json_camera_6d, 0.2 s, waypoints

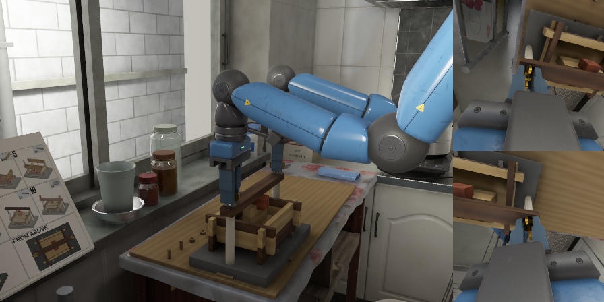R 133 37 1096, -1 97 25, 11 -24 96, 16. L 7 94 871, -1 97 25, 44 -22 87, 16. Base. Camera 496, 1 -97 -24
{"right": {"position": [0.133, 0.037, 1.096], "rotation": [-0.994, -0.039, 0.104, 0.111, -0.242, 0.964], "gripper": 0.016}, "left": {"position": [0.007, 0.094, 0.871], "rotation": [-0.897, -0.120, 0.426, 0.442, -0.219, 0.870], "gripper": 0.016}, "base": [0.000, 0.000, 0.000]}

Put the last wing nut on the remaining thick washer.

{"right": {"position": [0.133, 0.040, 1.095], "rotation": [-0.987, -0.043, 0.152, 0.158, -0.239, 0.958], "gripper": 0.050}, "left": {"position": [0.007, 0.096, 0.871], "rotation": [-0.875, -0.131, 0.466, 0.484, -0.214, 0.848], "gripper": 0.050}, "base": [0.000, 0.000, 0.000]}
